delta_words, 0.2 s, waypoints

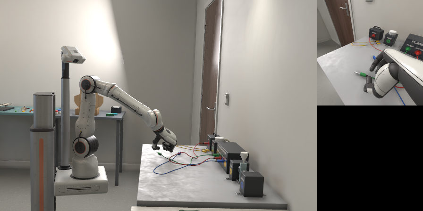R 32 468 1883, -23 87 44, 91 4 41, 10, tips 24 45 155, 25 89 157, 9 62 105, -14 57 94, -30 56 85. Base. Camera 507, 0 11 99, 100 -3 0

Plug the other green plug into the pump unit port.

R left 5 down 13 away 5 ccw 1 tipleft 1 open 1t499499500i500500500m500500500r500500500l500500500 B500500500
